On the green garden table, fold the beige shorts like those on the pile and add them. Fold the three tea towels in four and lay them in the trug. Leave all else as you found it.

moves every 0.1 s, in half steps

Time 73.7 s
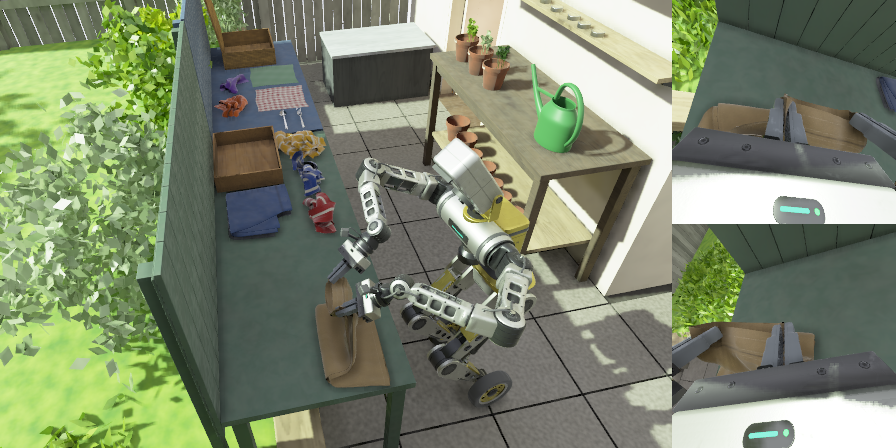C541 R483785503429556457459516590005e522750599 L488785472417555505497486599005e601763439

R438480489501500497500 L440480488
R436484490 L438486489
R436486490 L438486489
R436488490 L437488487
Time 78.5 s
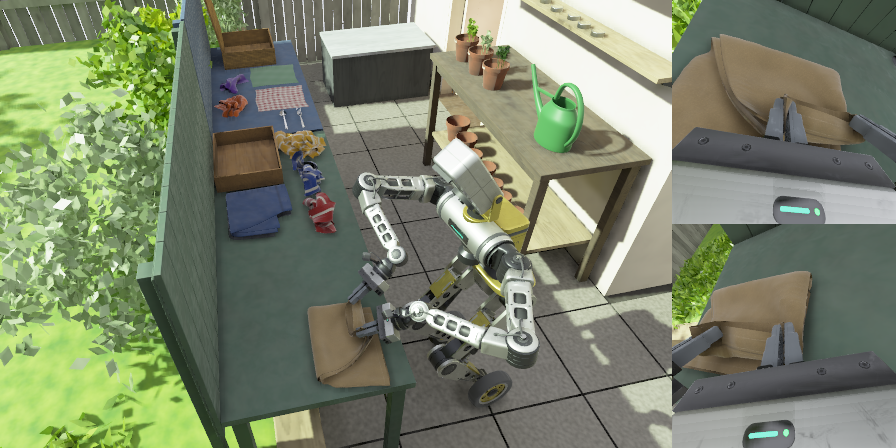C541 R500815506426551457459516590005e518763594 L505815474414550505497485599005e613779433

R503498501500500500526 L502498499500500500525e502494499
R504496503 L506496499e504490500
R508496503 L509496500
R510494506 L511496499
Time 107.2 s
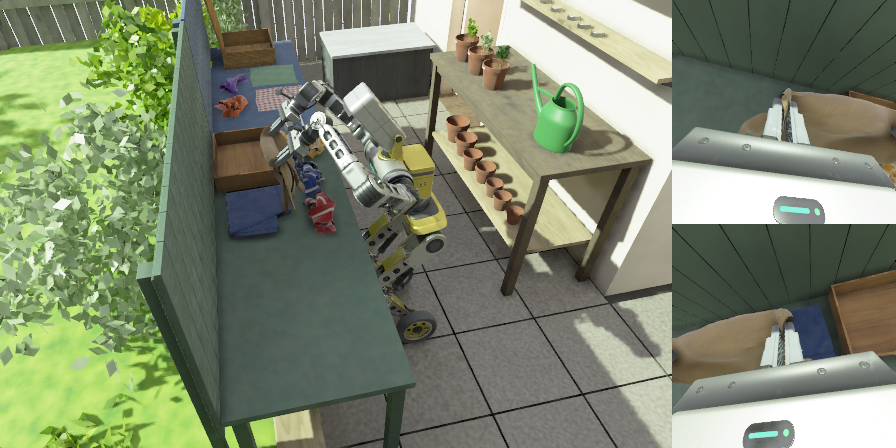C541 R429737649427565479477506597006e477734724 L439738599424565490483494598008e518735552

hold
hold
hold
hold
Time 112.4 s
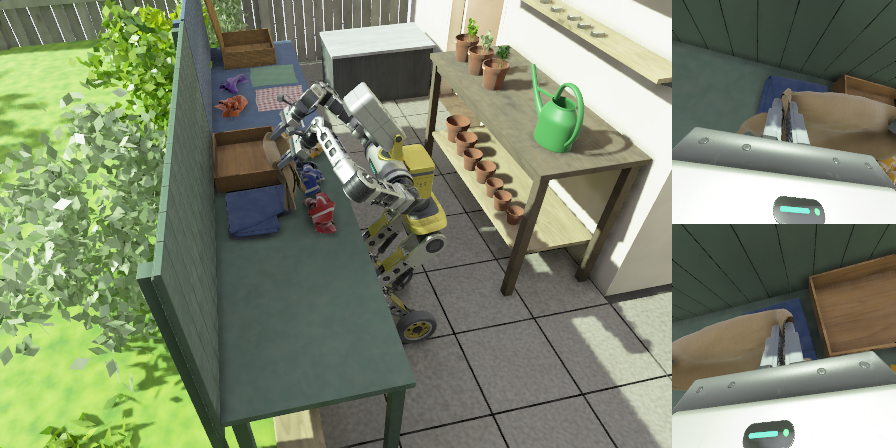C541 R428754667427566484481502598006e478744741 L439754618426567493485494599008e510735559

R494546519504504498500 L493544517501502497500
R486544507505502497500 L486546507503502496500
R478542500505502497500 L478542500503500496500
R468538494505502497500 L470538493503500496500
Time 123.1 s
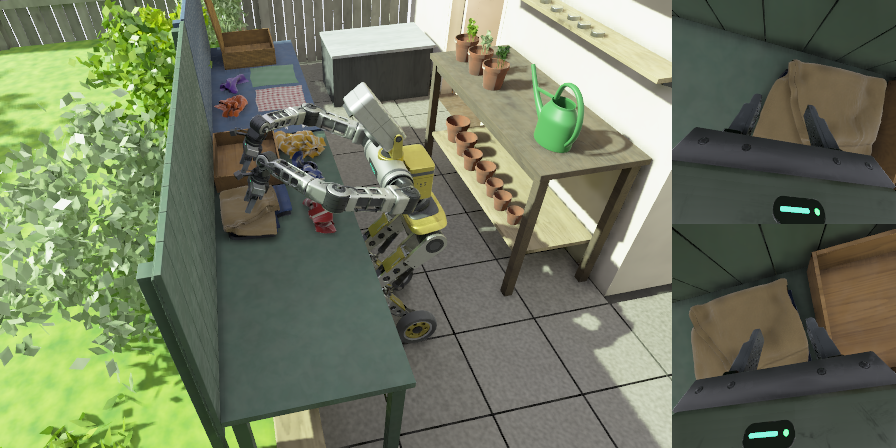C541 R396785664457590494482498598061e464757721 L408788604456590494481498598060e491754570

R581462512500498482500e517472529 L584458497497502481500
R583466513502500479500 L587462498502504479500
R584470515504500478500 L587466498504506478500
R585474517504500478500 L589470499503506476500
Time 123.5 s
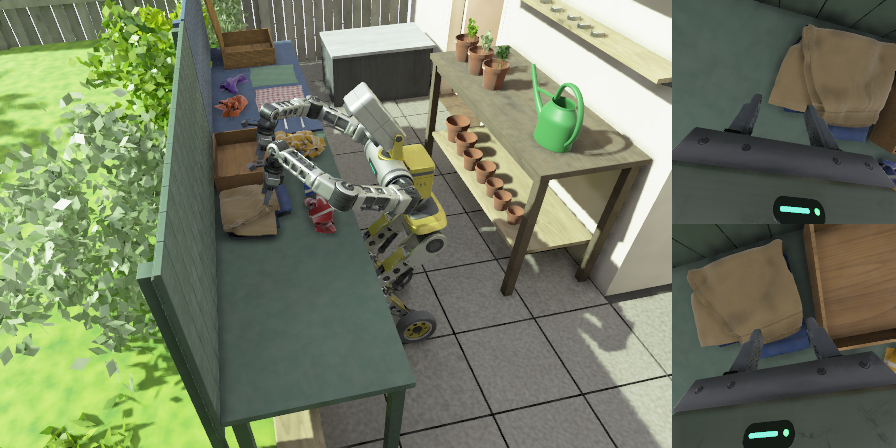C541 R414777667470595494481500598061e467751727 L426779603469595495484500599060e497748564

R587478516504500478500e516480519 L590472501503506476500
R585482517504500478500e523472522 L589476499502506479500
R570490513504500482500e523470519 L573482498502506483500
R550496510503500487500e521476514 L552488500503504487500e522484486
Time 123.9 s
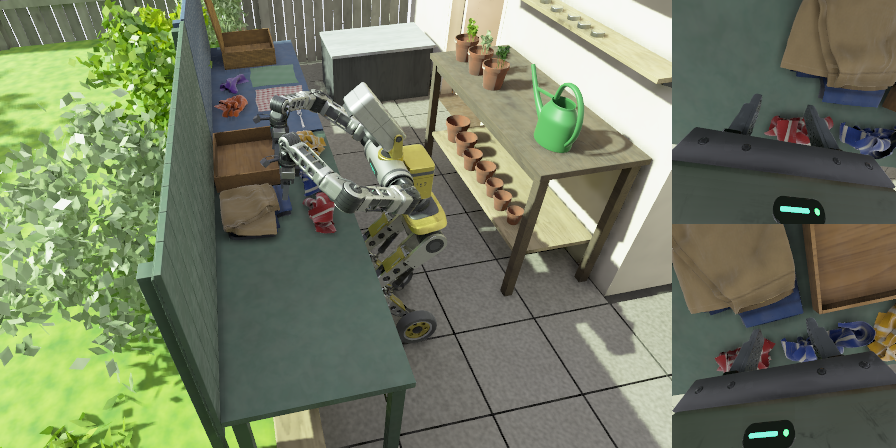C541 R431773671484599497480500598061e472746731 L444774603483599497488501599060e502746558

R525500505501502493500e513486507 L528496501503502492500e515486494
hold
R500500500 L500500500
hold
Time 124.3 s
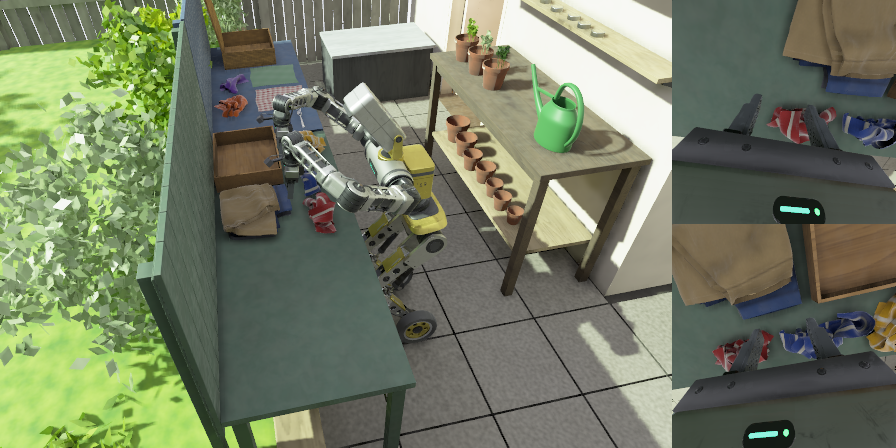C541 R434773671487599498481500598061e473744732 L448773603486599498489500599060e504744557

hold
hold
R499500498 L498502501
R499502498 L498502501
hold
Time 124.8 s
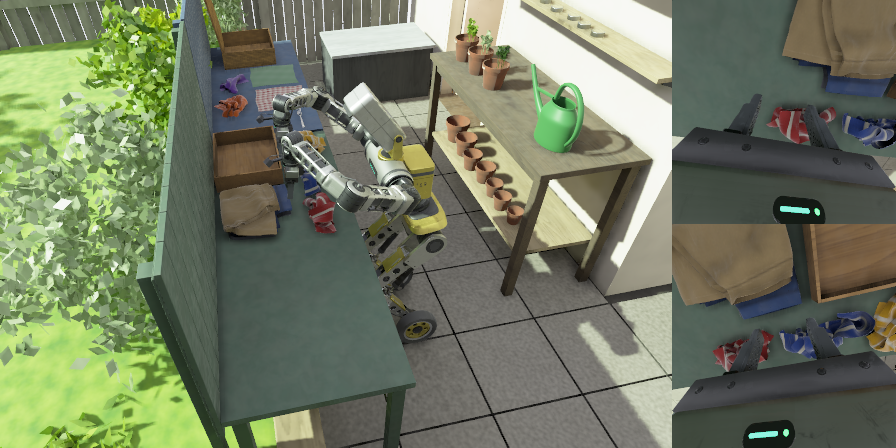C541 R434773671487599497481500598061e473744732 L448773603487599498489500599060e504744558

hold
hold
R484504490499500503540
R466508482500500504540 L502500499499502498500
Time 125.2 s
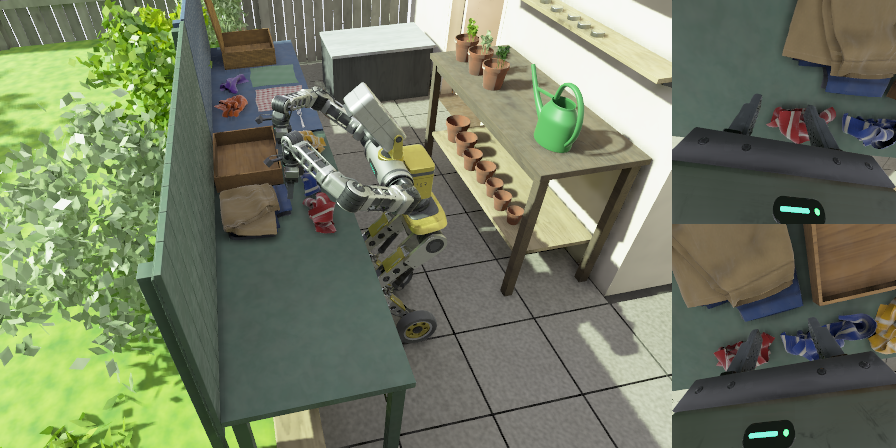C541 R432774670485599497481500598081e473745731 L448773603487599498489500599060e504744558

R449516470499500507540 L505502497
R435522461497500511514 L508502498501504497500
R430528460497498513500 L513502498500504496500
R430532460498500514500 L516504501500504496500
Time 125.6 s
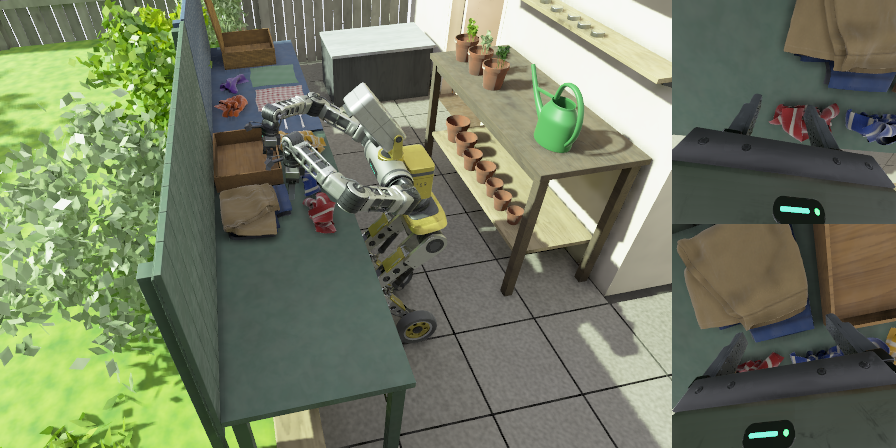C541 R418779662478598496481500598110e469747723 L450774603489599498492501600060e505744557

R432538461498500514500 L521504501500504496500
R435542461497500515500 L523504502500504496500e513492491
R438546462497500515500 L526504502500504496500e518484491
R440548466497500515500 L529504503502506495500e517490489
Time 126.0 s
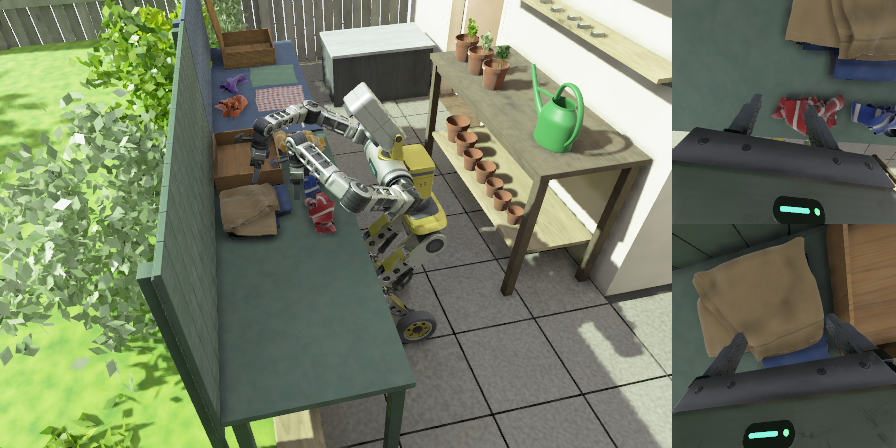C541 R405788654468595494481500598110e465751714 L455775603492600499495501600060e507743555

R444554466497500515500 L531506504502506495500
R447560467497500515500 L534508505500504496500
R453564470 L541508506500502496500
R459568474 L547508508502502495500
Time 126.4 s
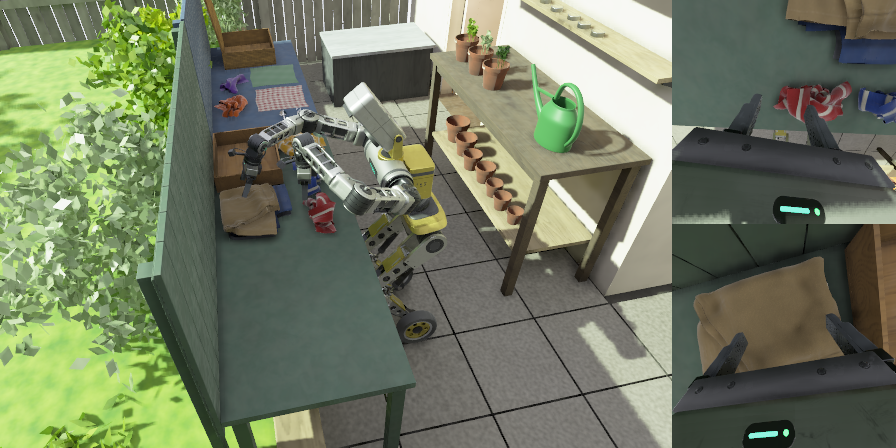C541 R394802647461592493481500598110e462758707 L463776604496600500498500600060e510743552

R468572478499500503500 L552508509501500493500
R473574482 L553510511499500494500
R480562488 L546508510500500496500
R488544490 L535506507e514494493
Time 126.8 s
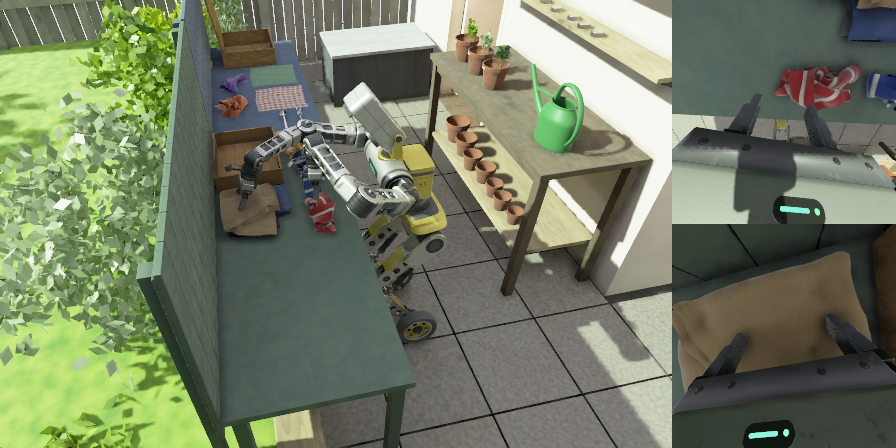C541 R388816643460591493481500598110e460767701 L474778606499600500498500600060e512744549

R504522498 L520502503501500497500
R517508502501498497500
R529502508502500495500
R537502510502500495500 L500502500
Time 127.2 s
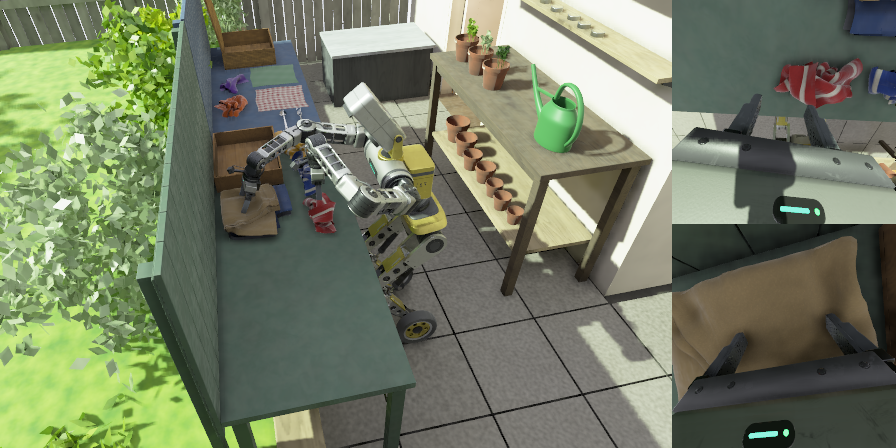C541 R393818644462592493481500598110e459767703 L475778607500600500498500600060e514743549

R540502513502500495500
R540504513501500493500
R541504510501500493500e503488528
R541502510501500493500e505486527
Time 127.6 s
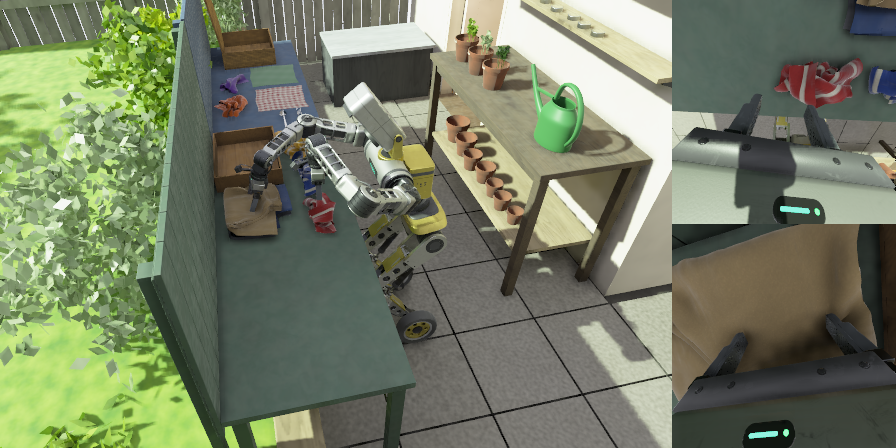C541 R401818647466594493480500598110e460765710 L475778607500600500498500600060e514743549

R541502510501500493500
R541504510502500495500
R541504510502500495500
R542504512502500495500
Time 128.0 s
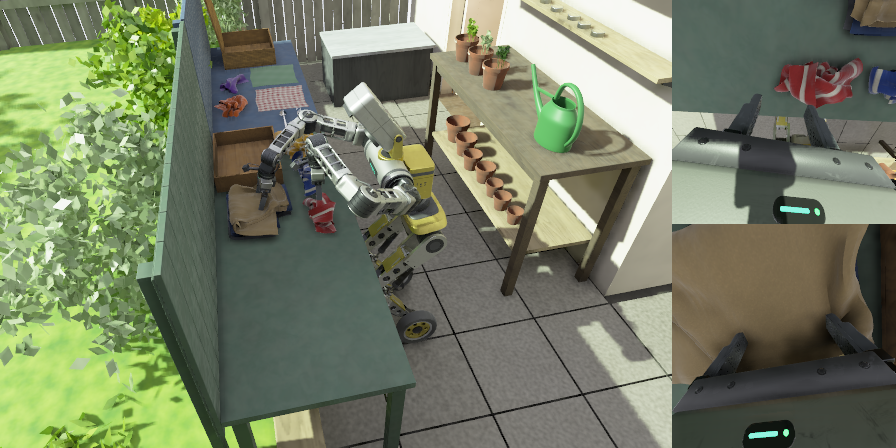C541 R410818649469595494480500598110e461763715 L475779607500600500498500600060e514743549

R541502510502500495500
R541502510502500495500
R541504510500500496500
R541504510500500496500
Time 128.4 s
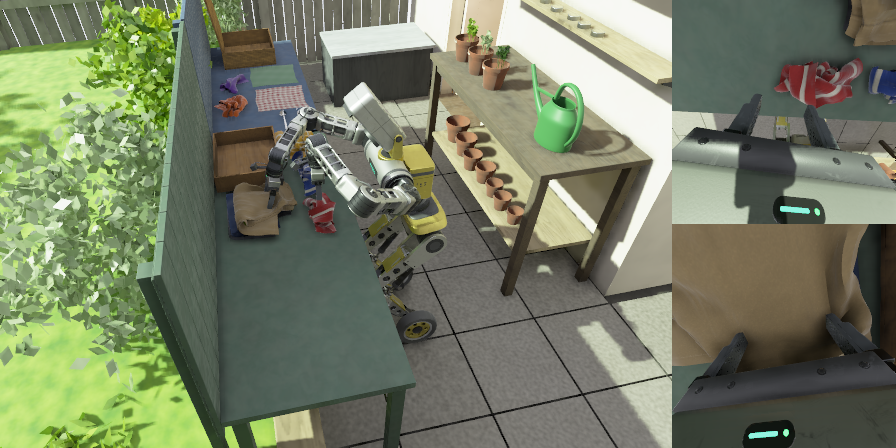C541 R419819651471596494480500598110e462762720 L475779607500600500498500600060e514743549

R541504510502500495500
R540502508502500495500
R540502508502500495500
R539502509502500495500
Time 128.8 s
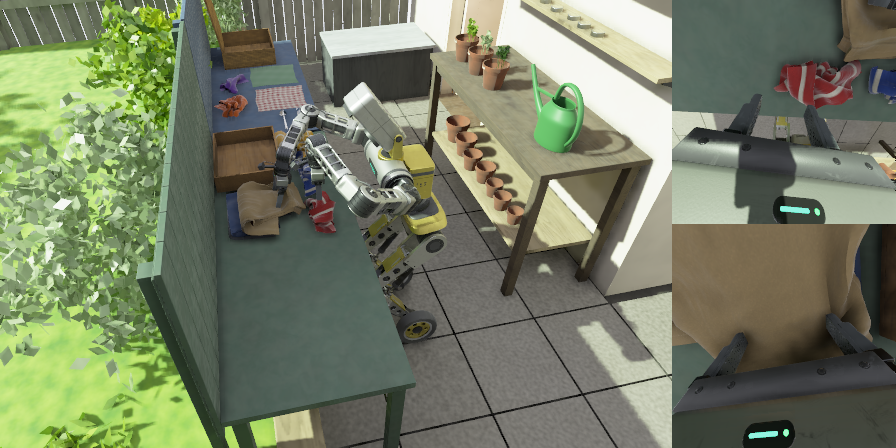C541 R428819653475597495480500598110e463762724 L475779607500600500498500600060e514743549

R531502509
R523502506
R513500503499500498500
hold
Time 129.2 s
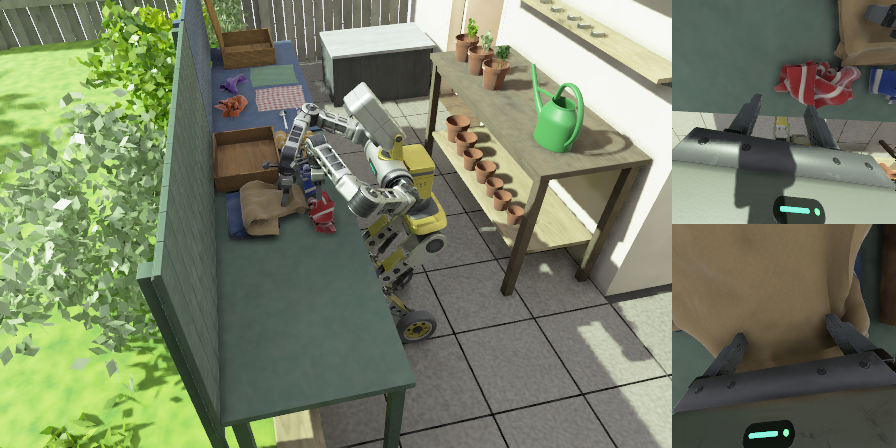C541 R432819654476597495480500598110e464761726 L475778607500600500498500600060e514743549

hold
R500502500
hold
hold
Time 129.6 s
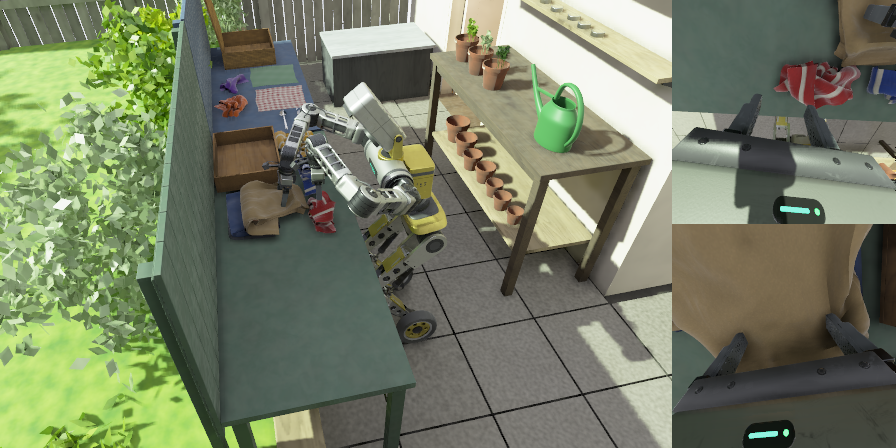C541 R432819654476597495480500598110e464761726 L475778607500600500498500600060e514743549

R508486503501502497500
R519470506502502495500e507478501
R531452511502502490500
R537440515503500487470
